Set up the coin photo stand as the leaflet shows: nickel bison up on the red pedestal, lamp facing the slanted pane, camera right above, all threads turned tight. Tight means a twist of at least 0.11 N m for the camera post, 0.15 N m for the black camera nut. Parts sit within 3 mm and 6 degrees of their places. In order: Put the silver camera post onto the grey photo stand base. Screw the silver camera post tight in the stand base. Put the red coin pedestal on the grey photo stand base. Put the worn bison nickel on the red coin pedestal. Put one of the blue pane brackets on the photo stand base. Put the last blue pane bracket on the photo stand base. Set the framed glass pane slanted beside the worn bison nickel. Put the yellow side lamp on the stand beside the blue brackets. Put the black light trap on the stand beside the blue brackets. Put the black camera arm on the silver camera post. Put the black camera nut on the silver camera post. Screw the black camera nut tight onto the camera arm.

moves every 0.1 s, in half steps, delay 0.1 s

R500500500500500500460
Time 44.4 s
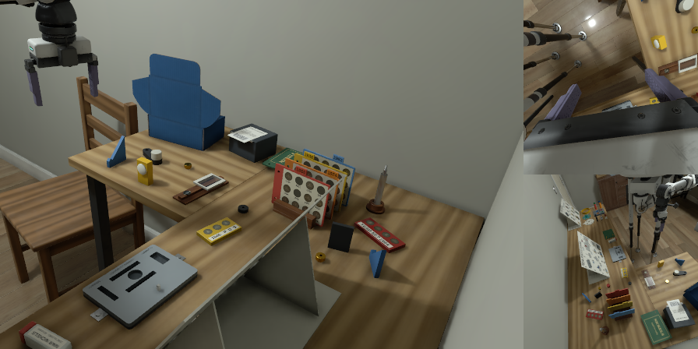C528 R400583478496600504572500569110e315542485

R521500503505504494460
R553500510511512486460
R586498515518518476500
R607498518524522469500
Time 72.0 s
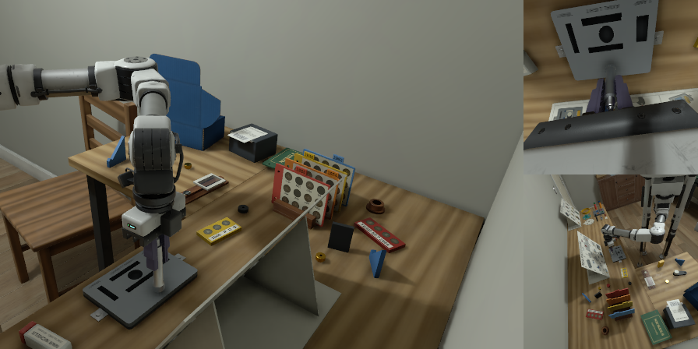C528 R466632405500600501555499583018e437571490

hold
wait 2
R500500500500500500510
hold
hold
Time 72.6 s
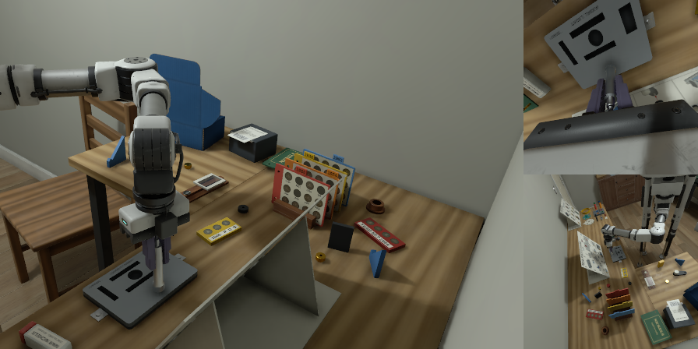C528 R466632405500600501572499569018e437571490

hold
hold
hold
R500500500500474500500
R500500500500428500500e500502500
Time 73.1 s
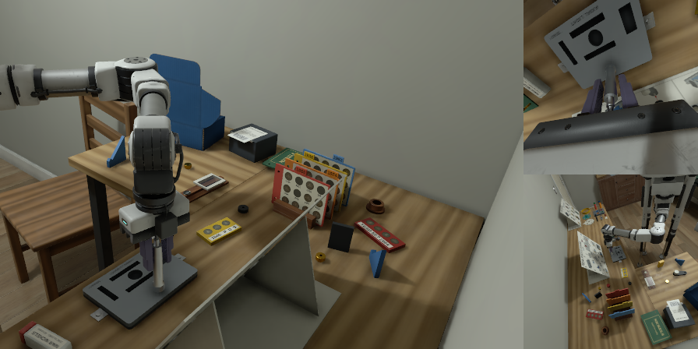C528 R466632405500600501572499569028e437571490

R500500500500392500500
R500500500500380500500
R500498500500378500500
R500500500500378500500e500496500
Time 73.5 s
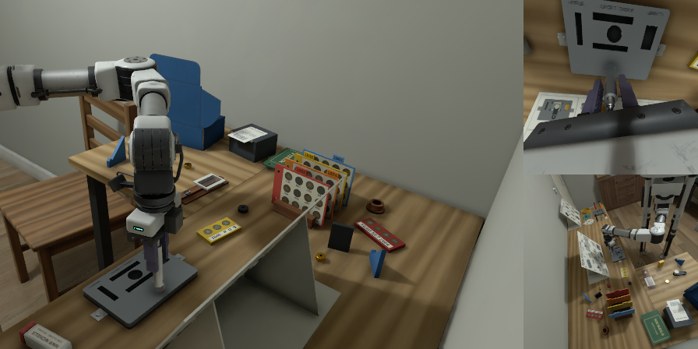C528 R466632405500600501514499599028e437571490

R500500500500378500500
R500500500500378500500
R500500500500378500500
R500500500500378500500e500496500
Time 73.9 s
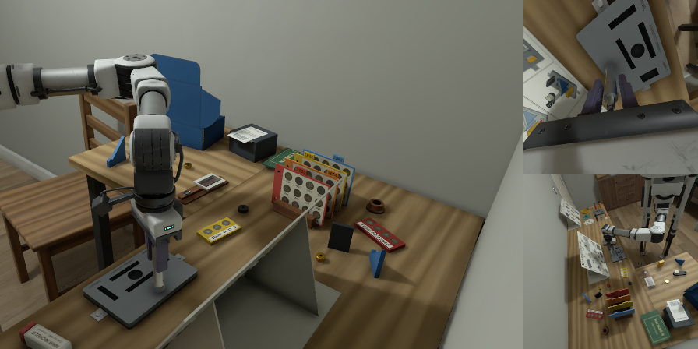C528 R466632405500600501433499574028e437570489

R500500500498378499500
R500500500498378499500
R500500500500378500500
R500500500500378500500
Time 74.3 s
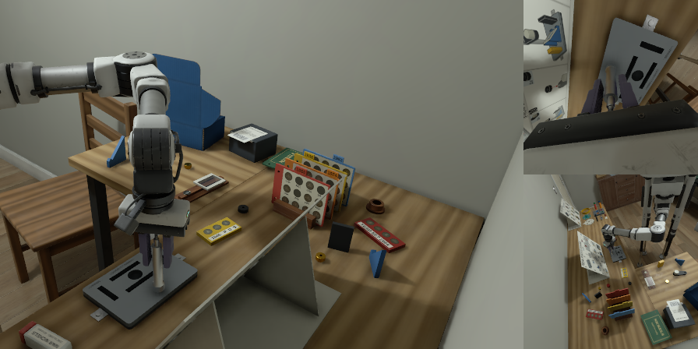C528 R466632405500600501400500495028e437568490

R500500500500378500500e499496502
R500500500500378500500
R500500500500378500500
R500500500500378500500
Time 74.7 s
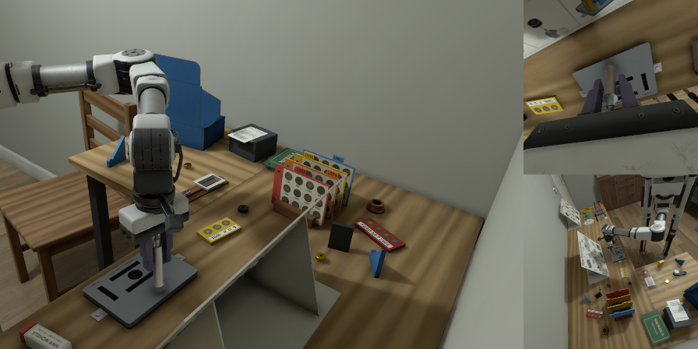C528 R466632405500600501450501413028e437566489

R500500500500380500500
R500500500500380500500
R500500500500404500473
R500500500500450500500
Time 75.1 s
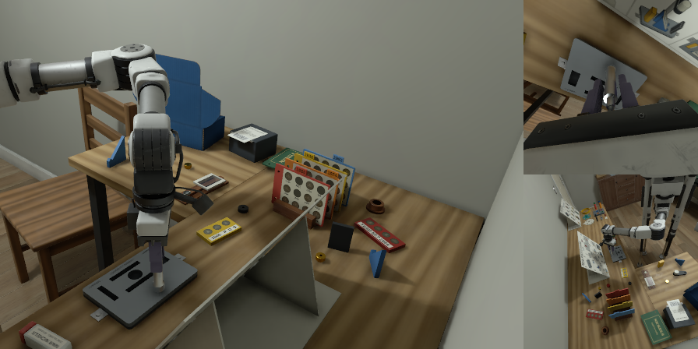C528 R466632405500600501524501403028e436564489

hold
hold
hold
hold
